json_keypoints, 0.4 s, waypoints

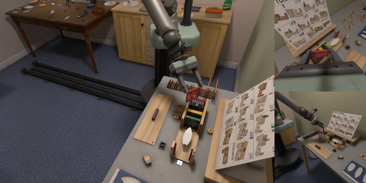R 676 43 171, 70 35 -62, 45 -89 0, 63. Base. Camera 1229 -146 671, -73 -6 -68, -2 100 -6
{"arm": {"points": [592.2, 1.0, 245.5, 657.5, 80.6, 171.1, 694.9, 6.0, 171.0]}, "base": [0.0, 0.0, 0.000]}

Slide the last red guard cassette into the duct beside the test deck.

{"arm": {"points": [679.9, 13.1, 244.6, 772.8, 55.5, 169.8, 774.7, -25.1, 169.9]}, "base": [-0.1, -0.2, 0.000]}
